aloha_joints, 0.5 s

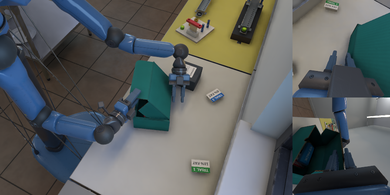R joints 15 -3 111 88 -80 17, 494 -102 1055, 43 90 2, -3 0 100, 22. L joints -8 41 54 41 -85 -78, 672 -10 922, 6 -66 -75, -100 -9 0, 30. Torso joints 690. Base. Camera 613 -728 1900, -8 59 -81, 99 13 0
[-0.134, 0.710, 0.935, 0.711, -1.477, -1.356, 0.31, 0.269, -0.057, 1.942, 1.532, -1.400, 0.295, 0.23, 0.690, 0.000, 0.000, 0.000]

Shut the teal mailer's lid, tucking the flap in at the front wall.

[-0.133, 0.709, 0.937, 0.711, -1.477, -1.356, 0.32, 0.388, -0.063, 2.046, 1.491, -1.535, 0.483, 0.60, 0.690, 0.000, 0.000, 0.000]
